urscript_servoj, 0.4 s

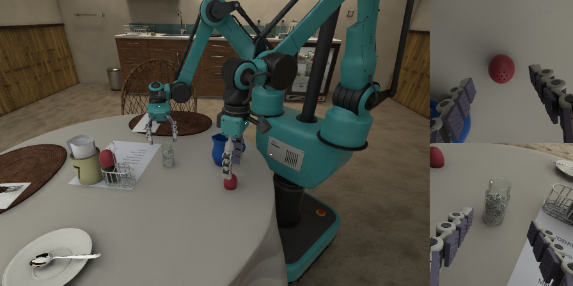R joints 30 47 155 68 95 88, 561 -211 818, 39 84 -37, 91 -42 0, 70. L joints -13 21 131 0 89 130, 493 73 827, 1 0 -100, 89 45 1, 69. Torso joints 23. Camera 870 442 1199, -56 -67 -49, -77 64 1
servoj([0.5218, 0.8165, 2.7035, 1.1858, 1.6537, 1.5366]) # right
rq_move(101) # right
servoj([-0.2241, 0.3609, 2.2936, -0.0034, 1.5574, 2.2607]) # left
rq_move(103) # left
set_torso([0.023])

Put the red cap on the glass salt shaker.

servoj([-0.2239, 0.3840, 2.3200, -0.0007, 1.5637, 2.2624]) # left
